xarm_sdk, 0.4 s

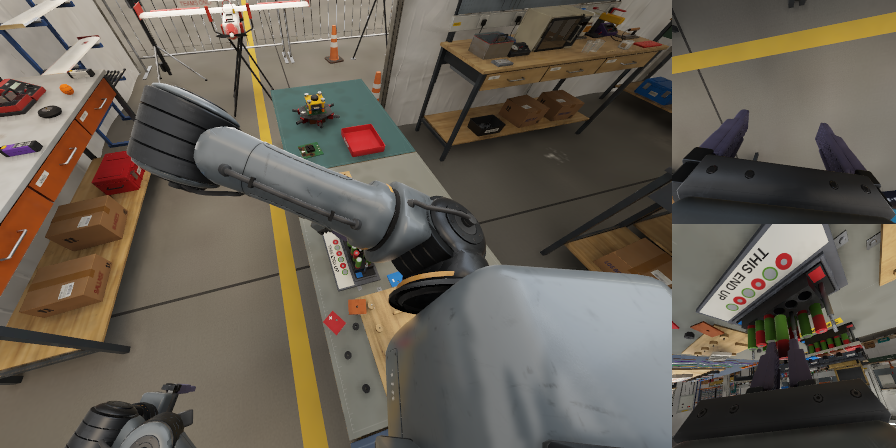R 161 -452 112, -69 13 -71, -19 -98 0, 17. L 534 30 20, 0 0 -100, 0 100 0, 94. Base. Head -85 55. Camera 166 -71 715, 5 -57 -82, -100 -8 0
right.set_servo_cartesian([161.4, -452.5, 111.7, -179.9, 45.0, -10.8])
right.set_gripper_position(152)
left.set_servo_cartesian([533.9, 30.4, 20.0, 180.0, 0.0, 180.0])
left.set_gripper_position(850)
base.move(0.0, 0.0, 0.0)
head.move(-85.3, 55.3)

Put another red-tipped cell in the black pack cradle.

right.set_servo_cartesian([156.4, -451.0, 102.4, -179.8, 45.0, -10.7])
right.set_gripper_position(0)
left.set_servo_cartesian([533.4, 30.0, 20.3, 180.0, 0.0, 180.0])
base.move(0.0, -0.1, 0.0)
head.move(-85.3, 55.2)
